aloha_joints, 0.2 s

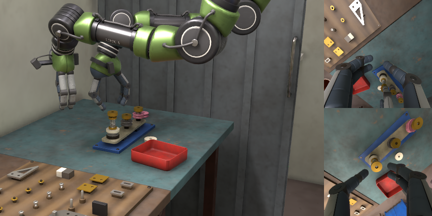R joints -29 25 68 13 -65 153, 568 64 140, -10 -14 -98, -58 -79 17, 42, tips 0 -30 145, 12 29 146, -12 29 147. L joints 3 20 79 29 -71 132, 640 202 170, 0 0 -100, 74 -67 0, 23, tips 0 20 145, 12 -19 146, -12 -19 146. Torso joints 829. Base. Camera -99 1277 560, 37 -88 -30, -92 -39 2
[0.056, 0.342, 1.381, 0.505, -1.235, 2.299, 0.18, 0.000, 0.020, 0.145, 0.012, -0.019, 0.146, -0.012, -0.019, 0.146, -0.508, 0.428, 1.188, 0.229, -1.142, 2.664, 0.33, 0.000, -0.030, 0.145, 0.012, 0.029, 0.146, -0.012, 0.029, 0.147, 0.829, 0.000, 0.000, 0.000]

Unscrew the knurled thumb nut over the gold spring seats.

[0.056, 0.344, 1.379, 0.505, -1.235, 2.299, 0.18, 0.000, 0.021, 0.146, 0.012, -0.019, 0.147, -0.012, -0.019, 0.147, -0.505, 0.430, 1.178, 0.231, -1.132, 2.659, 0.34, 0.000, -0.030, 0.145, 0.012, 0.029, 0.147, -0.012, 0.029, 0.147, 0.829, 0.000, 0.000, 0.000]
